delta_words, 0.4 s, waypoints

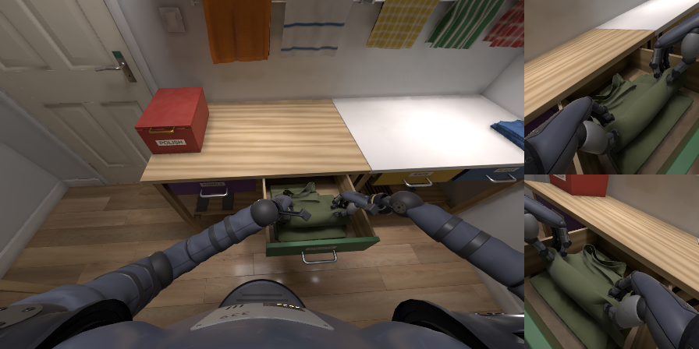R 283 610 292, -29 94 -16, -36 4 93, 2, tips 18 43 122, 21 61 126, 4 58 125, -13 55 122, -27 55 109. L 101 612 277, 28 95 -13, -25 -5 -97, 3, tips 17 -44 121, 21 -62 126, 4 -60 125, -13 -55 122, -27 -56 109. Base. Head 0 52. Camera 728, 0 79 62, 100 0 0

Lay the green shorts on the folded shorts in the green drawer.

R right 2 down 18 near 16 tipnear 2 close 2t501527485i499478491m500492496r500499500l499501500 L down 18 near 14 tipnear 2 close 3t502475487i499522491m500509496r500501500l500499500 B500500500
